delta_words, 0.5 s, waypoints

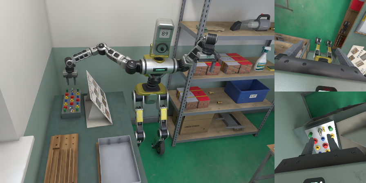R -501 970 1517, 0 100 0, 99 0 12, 44. L 458 592 1167, 0 100 0, -98 0 -20, 110. Base. Camera 1109, 4 56 83, 100 -7 0

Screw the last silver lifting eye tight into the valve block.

R up 67 tipaway 0 L right 0
